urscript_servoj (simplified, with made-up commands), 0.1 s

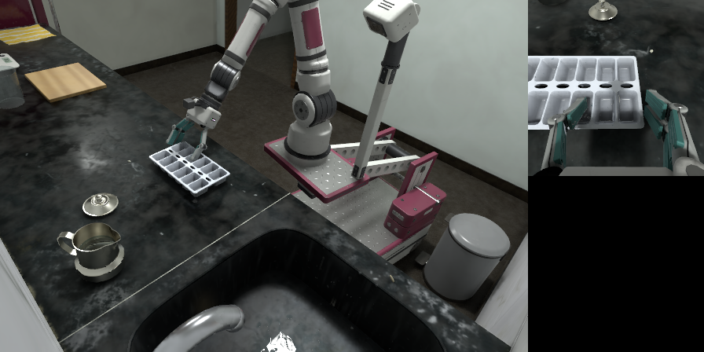R joints 87 15 75 141 -59 -3 -148, 790 -65 28, 64 11 -76, 18 -98 1, 90. Torso joints 235. Camera 1136 762 659, -48 -61 -63, -82 57 7
servoj([1.5124, 0.2534, 1.3085, 2.4594, -1.0250, -0.0589, -2.5772])
rq_move(63)
set_torso([0.235])

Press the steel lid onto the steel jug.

servoj([1.6867, 0.3408, 1.5450, 2.4275, -1.0510, 0.0759, -2.5568])
